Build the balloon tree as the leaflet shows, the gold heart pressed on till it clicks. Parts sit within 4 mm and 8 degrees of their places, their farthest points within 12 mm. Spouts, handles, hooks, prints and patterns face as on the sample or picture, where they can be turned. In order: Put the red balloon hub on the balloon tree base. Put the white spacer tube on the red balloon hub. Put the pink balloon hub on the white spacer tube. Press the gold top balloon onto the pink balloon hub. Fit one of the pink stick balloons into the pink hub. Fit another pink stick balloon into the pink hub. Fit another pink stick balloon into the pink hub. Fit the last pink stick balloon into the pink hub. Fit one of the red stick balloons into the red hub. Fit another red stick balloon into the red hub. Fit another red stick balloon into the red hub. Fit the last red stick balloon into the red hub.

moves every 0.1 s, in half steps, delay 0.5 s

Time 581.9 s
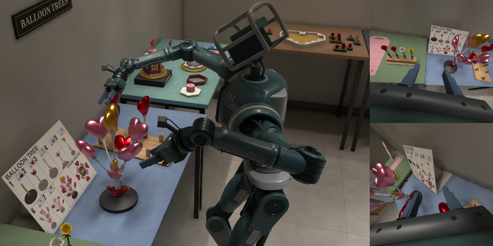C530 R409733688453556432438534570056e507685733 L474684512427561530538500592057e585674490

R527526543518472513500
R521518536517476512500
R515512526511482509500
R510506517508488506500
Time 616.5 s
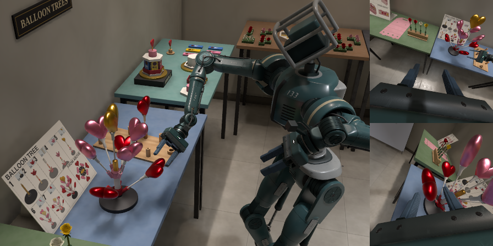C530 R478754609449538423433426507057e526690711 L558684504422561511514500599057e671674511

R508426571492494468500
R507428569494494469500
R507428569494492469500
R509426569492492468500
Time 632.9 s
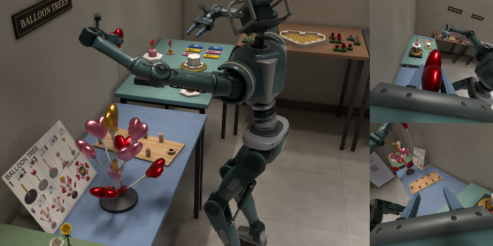C530 R510696818437542435428501570057e615676828 L429659693537536586592499461036e475673636

B494541500
B494541500
B495542500
B495542500
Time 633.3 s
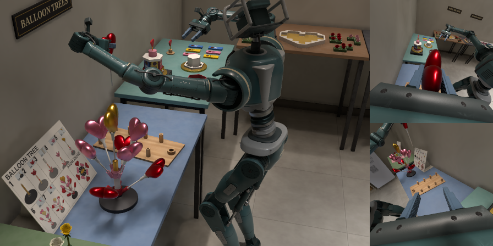C530 R504696802437542435428501570057e609676812 L423659678537536586592499461036e469673621

B495542500
B494541500
B494542500
B495541500
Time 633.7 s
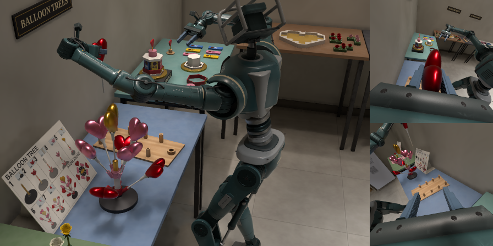C530 R498696788437542435428501570057e603676796 L417659663537536586592499461036e463673604

B495541500
B495540500
B495539500
B495539500
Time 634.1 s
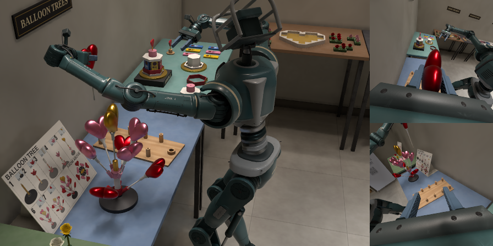C530 R491696769437542435428501570057e596676779 L410659645537536586592499461036e456674588

B495538500
B495537500
B495536500
B495535500
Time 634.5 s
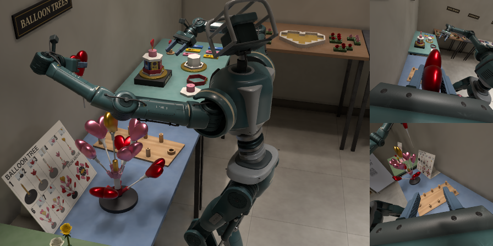C530 R485696755437542435428501570057e589676763 L404659630537536586592499461036e450674572

B495534500
B496533500
B496532500
B496530500
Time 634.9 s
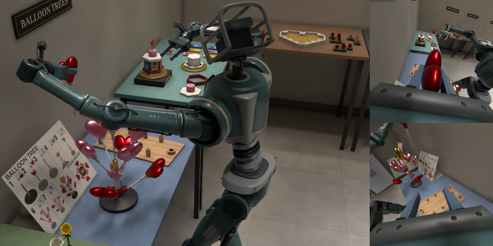C530 R478696738437542435428501570057e583676748 L397659613537536586592499461036e444673556

B496528500
B497527500
B497525500
B497524500
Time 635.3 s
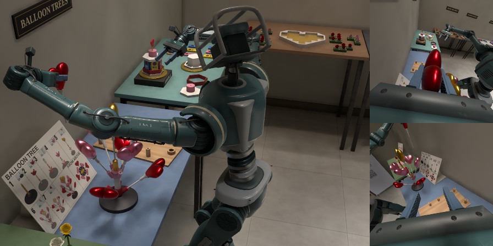C530 R473696724437542435428501570057e578676734 L392659599537536586592499461036e438673543

B497522500
B497520500
B498518500
B498516500
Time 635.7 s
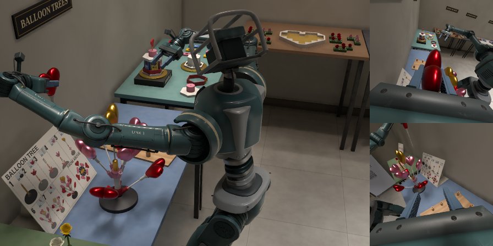C530 R469696714437542435428501570057e573676723 L388659589537536586592499461036e434673531

B498514500
B498512500
B499510500
B499508500
